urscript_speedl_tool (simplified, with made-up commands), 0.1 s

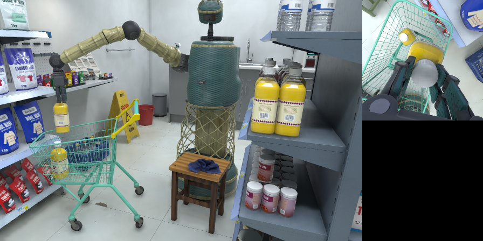R -739 363 1579, 1 100 1, -28 0 96, 40. Base. Camera 1195, 1 29 96, 100 -2 0

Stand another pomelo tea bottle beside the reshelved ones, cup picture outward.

speedl(in_tool([-0.136, -0.144, -0.128, 0.01, -0.20, 0.16]), a=5)
rq_move(254)
set_base([0.000, 0.000, 0.00])
